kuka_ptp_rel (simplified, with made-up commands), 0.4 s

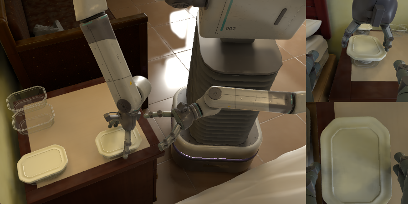R joints -25 130 -3 120 -117 41 44, 435 -462 598, 15 -31 -94, -90 -43 0, 126, tips 0 -73 146, 12 72 147, -12 73 146. L joints 64 3 -96 96 156 32 -19, 410 -333 627, 39 -89 -24, -91 -40 0, 126, tips 0 75 146, 12 -74 146, -12 -74 146. Torso joints 93. Camera 1012 -319 1424, -68 -2 -73, -4 100 1

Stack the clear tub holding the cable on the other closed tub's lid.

R: PTP_REL {A1 -1.42, A2 -0.09, A3 0.82, A4 -0.57, A5 -0.75, A6 -0.07, A7 0.73}
L: PTP_REL {A1 1.20, A2 1.64, A3 -0.02, A4 2.71, A5 1.48, A6 0.92, A7 -0.63}
